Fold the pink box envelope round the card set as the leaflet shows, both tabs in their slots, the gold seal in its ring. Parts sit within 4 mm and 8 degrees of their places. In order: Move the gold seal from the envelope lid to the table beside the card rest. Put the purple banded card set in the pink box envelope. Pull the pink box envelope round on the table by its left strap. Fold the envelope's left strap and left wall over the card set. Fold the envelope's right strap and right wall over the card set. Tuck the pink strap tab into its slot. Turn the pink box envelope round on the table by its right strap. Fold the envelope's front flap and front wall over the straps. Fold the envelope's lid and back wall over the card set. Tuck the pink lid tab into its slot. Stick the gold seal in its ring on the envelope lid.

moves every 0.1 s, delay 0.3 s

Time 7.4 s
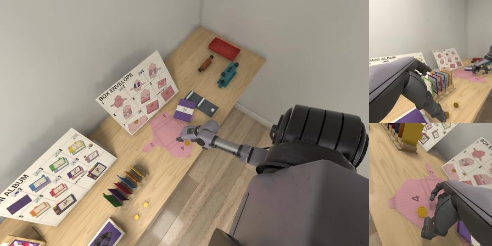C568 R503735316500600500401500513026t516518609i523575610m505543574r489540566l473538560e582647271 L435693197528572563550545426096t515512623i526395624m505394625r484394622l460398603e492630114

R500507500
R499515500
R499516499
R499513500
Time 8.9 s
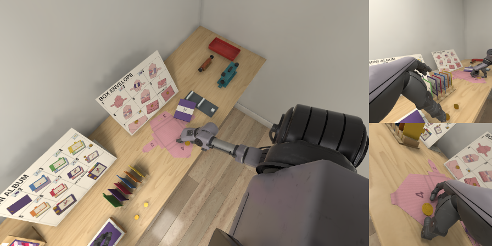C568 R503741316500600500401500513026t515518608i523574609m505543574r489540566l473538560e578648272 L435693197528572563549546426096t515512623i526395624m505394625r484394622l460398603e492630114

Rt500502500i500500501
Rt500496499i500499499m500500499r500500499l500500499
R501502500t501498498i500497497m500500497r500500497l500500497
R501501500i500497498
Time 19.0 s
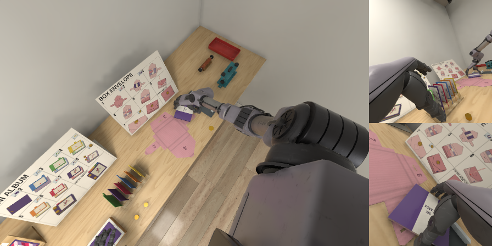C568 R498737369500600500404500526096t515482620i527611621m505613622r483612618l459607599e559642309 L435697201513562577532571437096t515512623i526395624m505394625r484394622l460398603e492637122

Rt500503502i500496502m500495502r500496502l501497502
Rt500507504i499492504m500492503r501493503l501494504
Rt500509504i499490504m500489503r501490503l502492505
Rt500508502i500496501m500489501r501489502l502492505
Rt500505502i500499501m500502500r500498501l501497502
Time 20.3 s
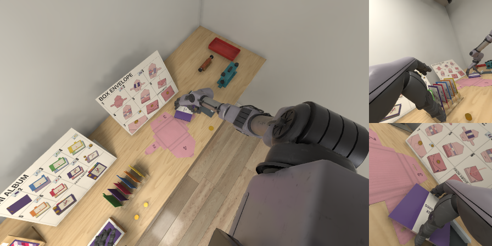C568 R499737369500600500404500526096t516486621i526607624m505606625r484605621l461599605e558642309 L435697201513562577532571437096t515512623i526395624m505394625r484394622l460398603e492637122

R499491499
R497476496500502500500
R494465489500505500500t499509503m500497500
R488473475500510500500t500503501m500499500r500498500
R480490464500515501500i500499500
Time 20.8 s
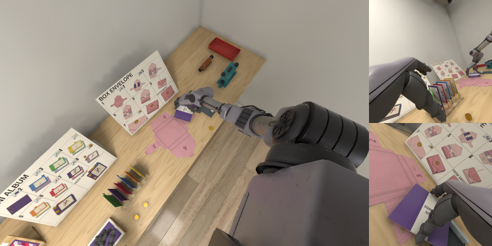C568 R498734369500600500404500527096t515493624i526604625m505605625r484603621l461599605e560642309 L435697201513562577532571437096t515512623i526395624m505394625r484394622l460398603e492637122

R475499457500518501500t500475491i500498500m500497500r500497500l501498501
R476500459500517501500t500478492i500496500m500493500r500495500l501496502
R485500475500510501500t500487495i500496500m500490500r500495500
Rt500502500i500497499m500494500r500495500l501497501
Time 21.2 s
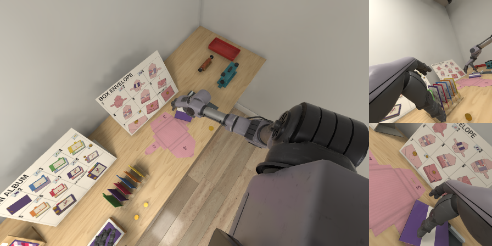C568 R492725357500600500409500542088t515499625i525600626m505604625r484600622l461599605e569645298 L435697201513562577532571437096t515512623i526395624m505394625r484394622l460398603e492637122

Rt500504502i500497499m500495500r500496500l501496502
Ri500496499l501498501
Ri500497500
Rl500499500
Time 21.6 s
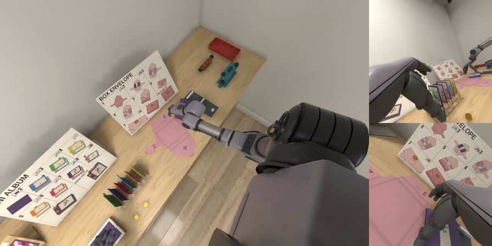C568 R488725349499600500415499553096t515482619i525595625m505595625r485594622l462594607e566649286 L435697201513562577532571437096t515512623i526395624m505394625r484394622l460398603e492637122

hold
Rt500503501
Rt500507503
Rt500510503
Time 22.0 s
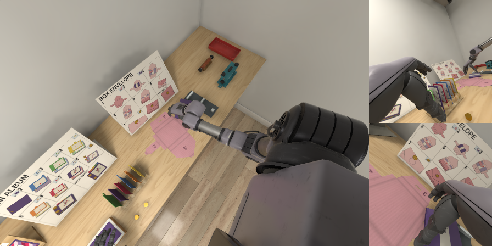C568 R488725349499600500415499553093t515484621i525592625m505592625r485592622l463591608e566649286 L435697201513562577532571437096t515512623i526395624m505394625r484394622l460398603e492637122

Rt500511502
Rt500509501
Rt500506500
R502500504500499500500t499500500i500505500m500505500r500505500l500502500
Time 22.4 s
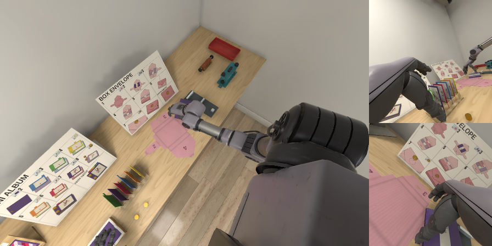C568 R488725349499600500415499553085t515492624i525592625m505592625r485592622l463591608e566649286 L435697201513562577532571437096t515512623i526395624m505394625r484394622l460398603e492637122

R510500515500494500500t500495500i501508500m500508500r499508500l499505498
R518501528501488501500t500491499i501511500m500511500r499509500l498507497
R525501538501483501500t500490498i501509499m500511500r499509499l498509495
R525503539500483501500t500490496i501510496m500511497r499511497l498509495
R519508530500487501500t500492496i501507496m500508497r499509497l498507496
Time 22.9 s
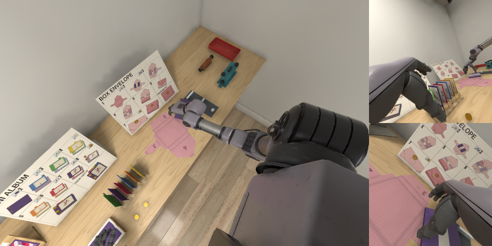C568 R489726351499600500413499550085t515496624i525596625m505597625r485597622l462594607e567648289 L435697201513562577532571437096t515512623i526395624m505394625r484394622l460398603e492637122

R512511519500492501500i501509496l499505497
R505508506
R501503502t500499500r500501500
hold
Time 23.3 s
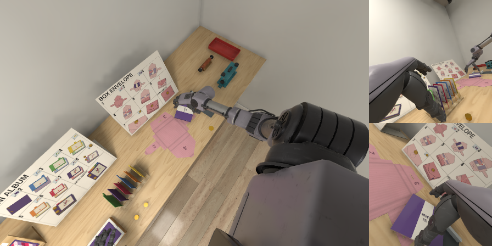C568 R498727366498600501404498530096t515484621i526606624m505610623r484610619l460605601e569642306 L435697202513562577532571437096t515512623i526395624m505394625r484394622l460398603e492637122

hold
R500510499
R500519499
R499520500
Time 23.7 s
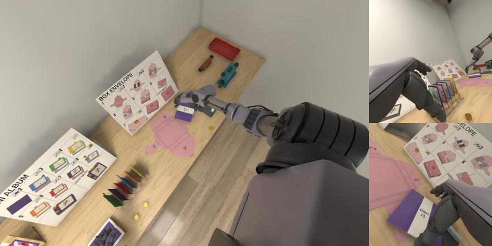C568 R499729368497600501404497527096t515482620i526609623m505612622r483612619l459607600e568641308 L435697201513562577532571437096t515512623i526395624m505394625r484394622l460398603e492637122

R500514501
R500509501
R500505499
R500502500
